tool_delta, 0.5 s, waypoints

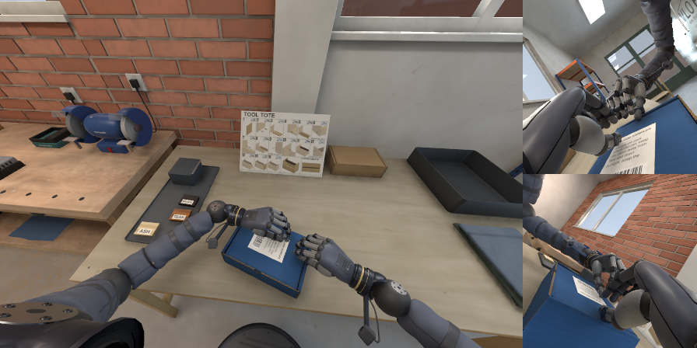R 113 520 212, -65 61 46, -50 -79 34, 11, tips 15 34 124, 21 60 125, 4 60 125, -13 60 121, -27 63 109. L 65 511 259, 76 62 -20, -59 79 16, 13, tips 15 -32 125, 21 -60 126, 4 -61 126, -13 -60 122, -27 -63 109. Base. Head 11 43. Camera 616, 0 68 73, 100 0 0

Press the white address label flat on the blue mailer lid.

R499494504501500500524t500475502i500500500m500500500r500501500l500500500 L496508514500500501499t500499500m500500500r500500500l500500500 B501500500
